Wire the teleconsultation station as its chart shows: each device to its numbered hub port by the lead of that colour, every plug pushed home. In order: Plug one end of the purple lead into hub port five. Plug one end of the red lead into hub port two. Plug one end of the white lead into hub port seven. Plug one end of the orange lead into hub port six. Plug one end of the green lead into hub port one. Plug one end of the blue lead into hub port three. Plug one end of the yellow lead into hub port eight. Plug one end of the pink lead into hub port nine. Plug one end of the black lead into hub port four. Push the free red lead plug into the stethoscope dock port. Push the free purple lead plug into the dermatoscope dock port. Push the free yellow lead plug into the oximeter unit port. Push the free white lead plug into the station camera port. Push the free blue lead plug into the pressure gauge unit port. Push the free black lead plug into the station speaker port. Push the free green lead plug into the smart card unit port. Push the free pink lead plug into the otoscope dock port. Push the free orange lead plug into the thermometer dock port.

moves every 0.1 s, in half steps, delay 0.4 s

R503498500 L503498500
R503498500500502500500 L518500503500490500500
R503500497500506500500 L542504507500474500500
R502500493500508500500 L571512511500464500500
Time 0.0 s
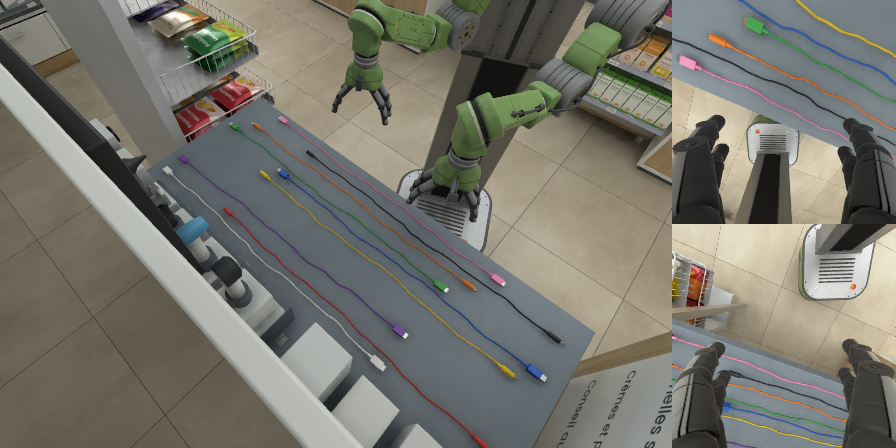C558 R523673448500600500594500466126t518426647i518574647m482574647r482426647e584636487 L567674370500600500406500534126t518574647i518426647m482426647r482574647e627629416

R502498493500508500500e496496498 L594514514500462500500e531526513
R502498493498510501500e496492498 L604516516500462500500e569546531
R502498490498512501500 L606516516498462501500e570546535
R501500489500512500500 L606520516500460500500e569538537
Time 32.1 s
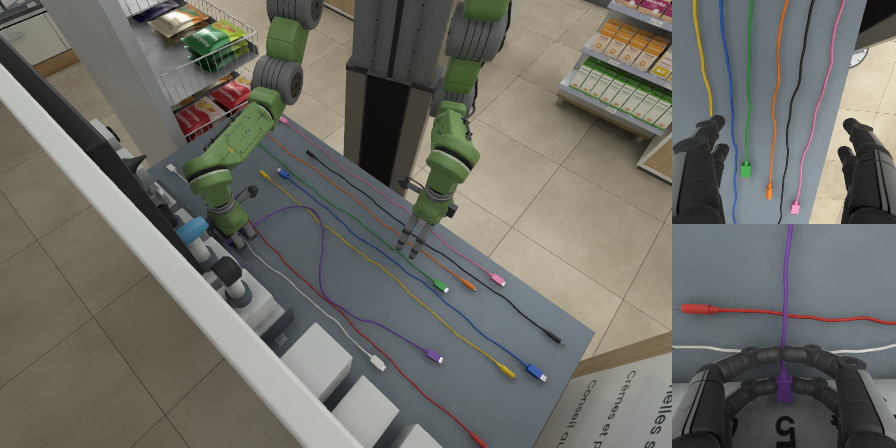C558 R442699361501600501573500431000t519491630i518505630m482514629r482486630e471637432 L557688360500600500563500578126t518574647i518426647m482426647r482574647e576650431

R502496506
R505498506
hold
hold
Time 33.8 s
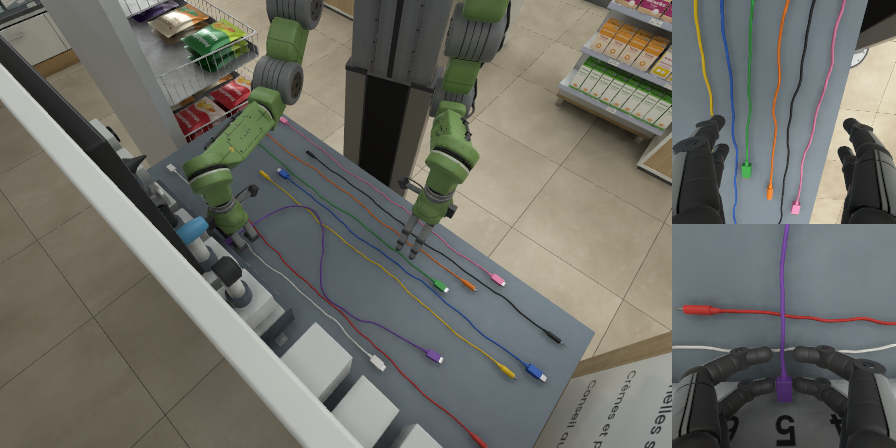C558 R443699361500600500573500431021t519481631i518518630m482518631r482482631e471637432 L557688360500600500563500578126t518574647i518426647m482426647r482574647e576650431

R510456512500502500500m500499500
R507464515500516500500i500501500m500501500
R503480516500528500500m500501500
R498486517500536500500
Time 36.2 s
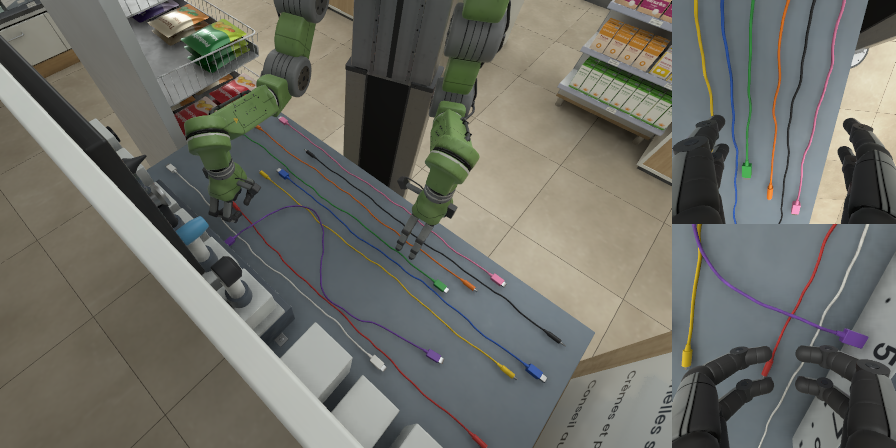C558 R441691379500600500458500409022t519481631i518519630m482519631r482481631e475643447 L557688360500600500563500578126t518574647i518426647m482426647r482574647e576650431

R497504513500524500500
R499504508500514500500
hold
hold
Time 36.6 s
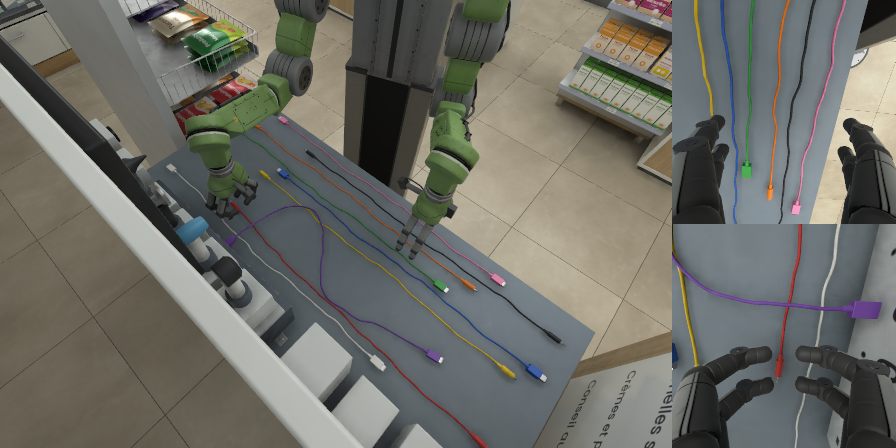C558 R440694382500600500435500424022t519481631i518519630m482519631r482481631e476644449 L557688360500600500563500578126t518574647i518426647m482426647r482574647e576650431

hold
hold
R503512500
R503528500498502501500
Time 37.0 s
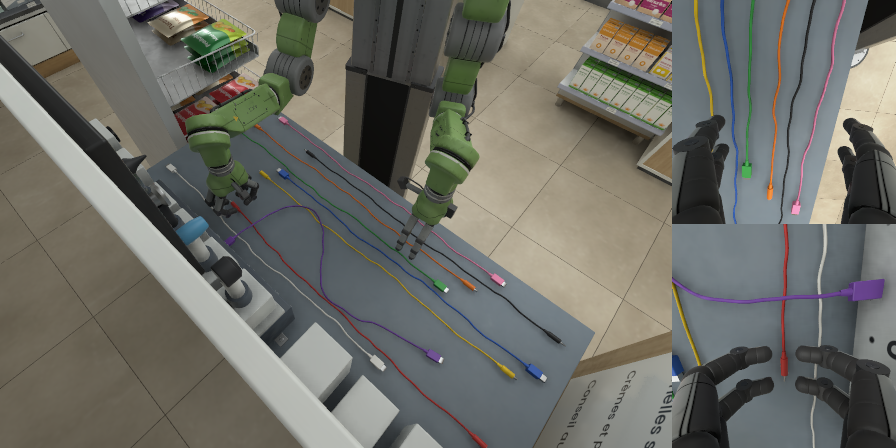C558 R440695383500600500427500432022t519481631i518519630m482519631r482481631e476644450 L557688360500600500563500578126t518574647i518426647m482426647r482574647e576650431

R503540500
R501542502t500503500i500497500m500497500r500503500
R503538503t500505500i500495500m500495500r500505500
R501528502m500495500r500505500
R500514500t500504500i500495500m500495500r500505500
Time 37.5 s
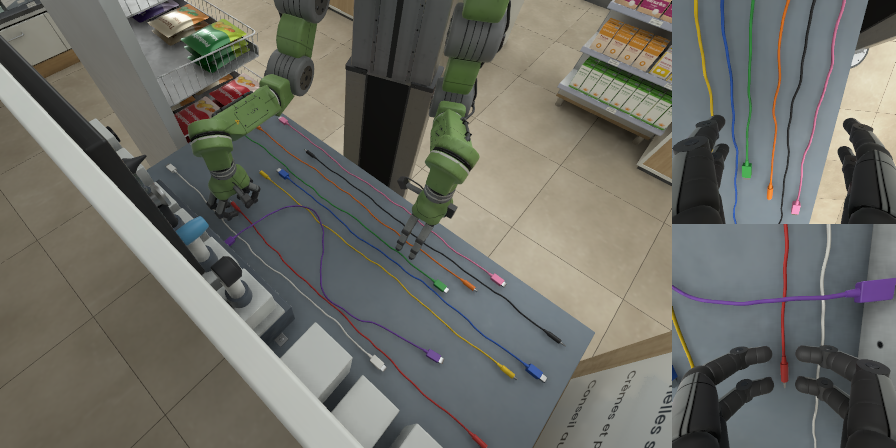C558 R440699383500600500426500433022t519481631i518519630m482519631r482481631e476645451 L557688360500600500563500578126t518574647i518426647m482426647r482574647e576650431

Ri500495500m500495500r500505500
Rt500502500i500495500m500495500r500505500
Rt500503500i500495500m500498500r500502500
Rt500503500i500495500m500501500r500499500
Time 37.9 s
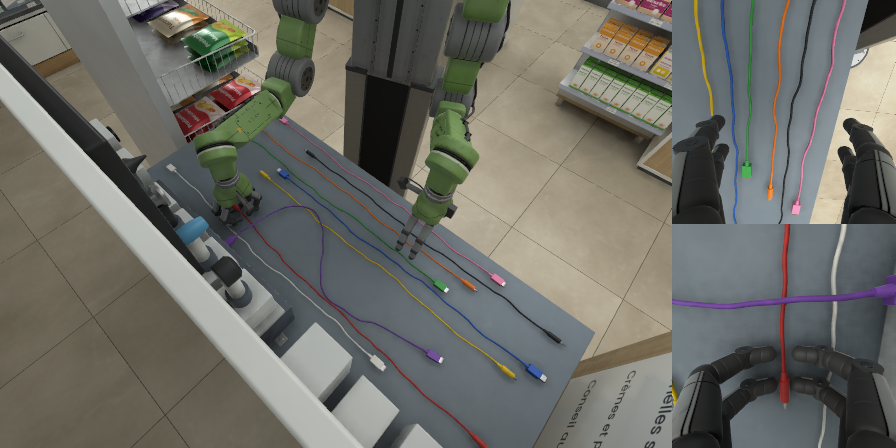C558 R440706383500600500426500433013t519486630i518515630m482515630r482486630e477646451 L557688360500600500563500578126t518574647i518426647m482426647r482574647e576650431

Rt500504500i500495500
Rt500504500i500496500
Rt500504500i500495500
Rt500504500i500495500
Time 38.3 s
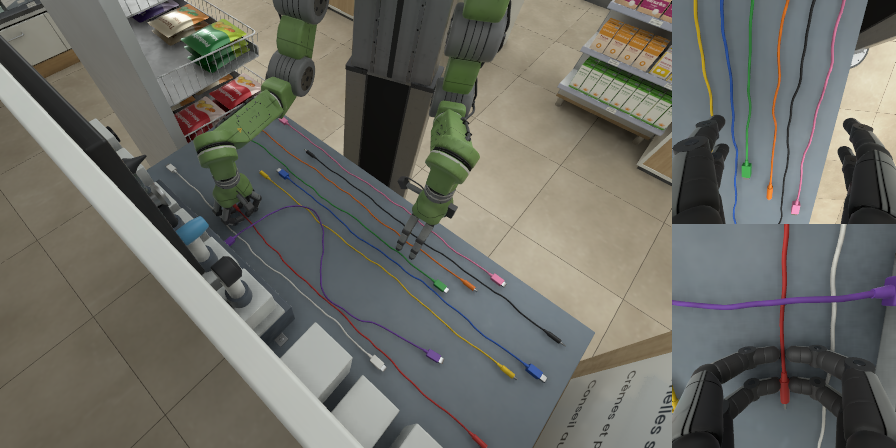C558 R440706383500600500426500433004t519489630i518509630m482512631r482488631e477646451 L557688360500600500563500578126t518574647i518426647m482426647r482574647e576650431

Rt500500499i500499499m500499499r500501499
Rt500508494i500488491m500487493r500512493
Rt500515489i500478483m500477485r500522485
R501502504t500519485i500472476m500473479r500527479
